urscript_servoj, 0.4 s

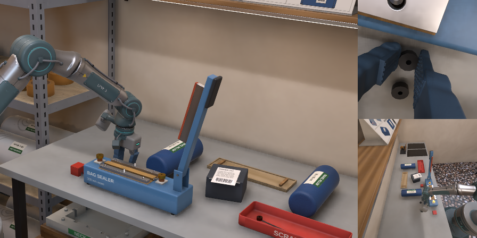R joints 36 38 90 8 55 -27, 523 -326 13, 3 12 -99, 25 96 13, 23. Torso joints 19. Base. Camera -1101 -1032 854, 90 28 -34, 31 -95 4
servoj([0.6344, 0.6599, 1.5759, 0.1439, 0.9562, -0.4691])
rq_move(191)
set_torso([0.019])
set_base([0.000, 0.000, 0.0000])

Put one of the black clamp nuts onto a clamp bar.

servoj([0.6328, 0.6524, 1.5735, 0.1408, 0.9632, -0.4735])
rq_move(255)
set_base([0.000, 0.000, -0.0003])
